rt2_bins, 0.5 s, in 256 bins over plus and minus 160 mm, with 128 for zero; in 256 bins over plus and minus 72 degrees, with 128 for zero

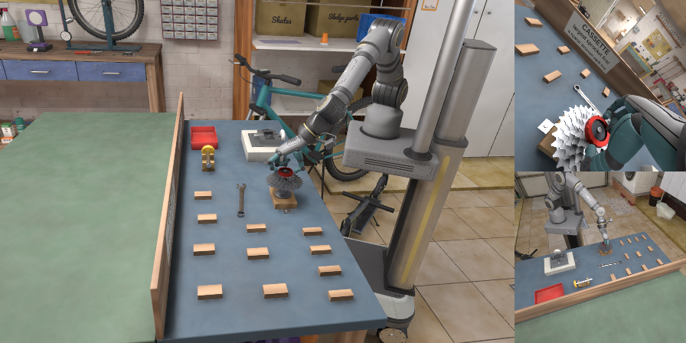R 325 450 894, 0 0 -100, 94 33 0, 30, tips 13 10 91, 13 69 91, 5 36 62. Base. Camera 181 1317 1377, 22 -85 -48, -96 -28 6

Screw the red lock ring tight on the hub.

0 128 128 128 128 128 128 232 129 142 126 130 114 125 128 128 124 128 128 128
